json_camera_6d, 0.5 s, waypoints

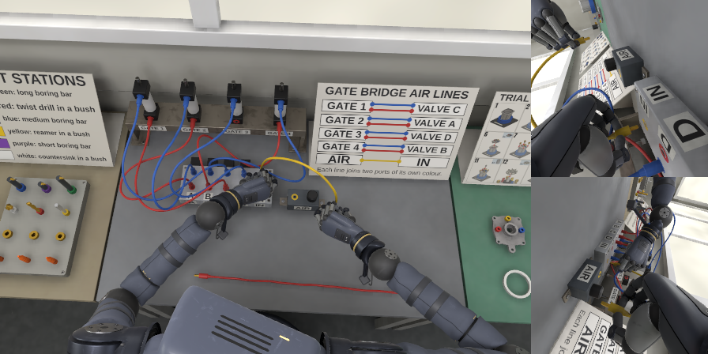R 180 75 1140, 5 -66 75, -100 -10 -2, 2, tips 19 34 106, 19 57 107, 7 45 63, -10 43 56, -22 42 51. L -11 -11 1218, 12 -66 74, -99 -8 9, 1, tips 18 -35 106, 19 -57 108, 7 -45 62, -10 -44 55, -22 -42 50. Base. Camera 1191, 0 -40 -92
{"right": {"position": [0.180, 0.075, 1.140], "rotation": [-0.084, 0.746, 0.661, -0.995, -0.096, -0.019], "gripper": 0.002, "thumb": [0.019, 0.034, 0.106], "index": [0.019, 0.057, 0.107], "middle": [0.007, 0.045, 0.063], "ring": [-0.010, 0.043, 0.056], "little": [-0.022, 0.042, 0.051]}, "left": {"position": [-0.011, -0.011, 1.218], "rotation": [0.004, 0.749, 0.662, -0.992, -0.078, 0.095], "gripper": 0.001, "thumb": [0.018, -0.035, 0.106], "index": [0.019, -0.057, 0.108], "middle": [0.007, -0.045, 0.062], "ring": [-0.010, -0.044, 0.055], "little": [-0.022, -0.042, 0.050]}, "base": [0.000, 0.000, 0.000]}

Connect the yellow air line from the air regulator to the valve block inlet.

{"right": {"position": [0.180, 0.076, 1.139], "rotation": [-0.083, 0.747, 0.660, -0.996, -0.092, -0.021], "gripper": 0.000, "thumb": [0.020, 0.043, 0.101], "index": [0.021, 0.049, 0.103], "middle": [0.007, 0.045, 0.063], "ring": [-0.010, 0.043, 0.056], "little": [-0.021, 0.042, 0.051]}, "left": {"position": [-0.013, -0.008, 1.226], "rotation": [0.005, 0.750, 0.662, -0.992, -0.078, 0.095], "gripper": 0.000, "thumb": [0.019, -0.045, 0.101], "index": [0.021, -0.047, 0.102], "middle": [0.007, -0.045, 0.062], "ring": [-0.010, -0.044, 0.055], "little": [-0.021, -0.041, 0.051]}, "base": [0.000, 0.000, -0.001]}
